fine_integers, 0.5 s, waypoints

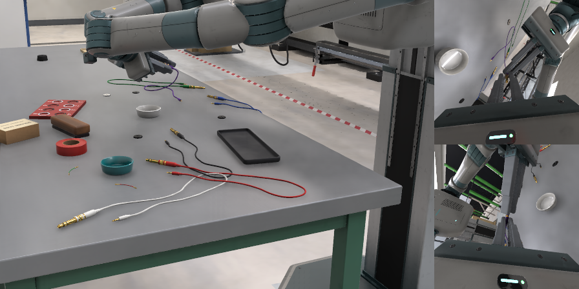R 545 -216 104, -50 81 -32, 49 -4 -87, 7. L 567 -187 115, -71 -60 -37, 11 -61 79, 16. Base. Camera 1033 1187 387, -39 -87 -32, -91 40 1
54458,-21616,10434,-16787,-8775,1032,742,56700,-18739,11505,20467,-3131,-9203,1615,0,0,0

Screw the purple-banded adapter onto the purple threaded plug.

54553,-21702,10471,-16799,-8800,1007,0,56773,-18661,11494,20378,-3422,-8978,815,2,8,-4
